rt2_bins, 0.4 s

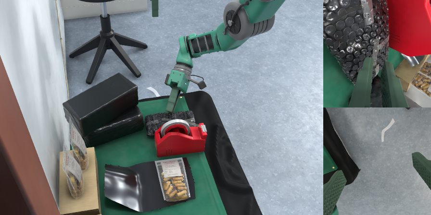R 253 -280 266, 0 0 -100, 0 -100 0, 104. L 228 74 55, 36 70 -62, 28 55 79, 14. Base. Camera 320 990 1005, -5 -70 -71, -100 8 -1

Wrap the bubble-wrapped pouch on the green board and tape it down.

0 128 128 128 128 128 128 0 120 112 173 128 128 128 132 128 128 128
